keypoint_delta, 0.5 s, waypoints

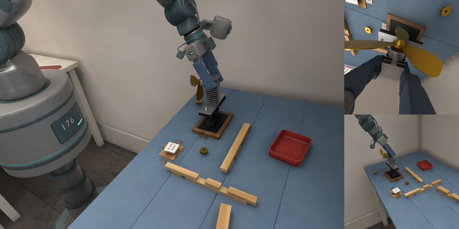R 108 358 683, 40 88 -23, 51 0 86, 39. Base. Camera 1340, -7 58 81, 99 12 0

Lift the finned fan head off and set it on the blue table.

R491462484508501518490501490 B500500500
